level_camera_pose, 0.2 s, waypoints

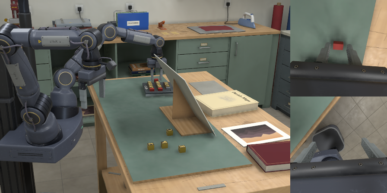R -187 493 1260, -1 100 0, -43 0 -90, 110. L 69 688 2108, 0 100 -1, 99 0 16, 40. Base. Camera 1587, 0 36 93, 100 0 0
R453623565499600500457500410110 L517672777500600499599500516040 B500500500

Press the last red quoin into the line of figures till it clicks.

R453623565500600500458500409110 L517673777500600500599500516040 B500501500
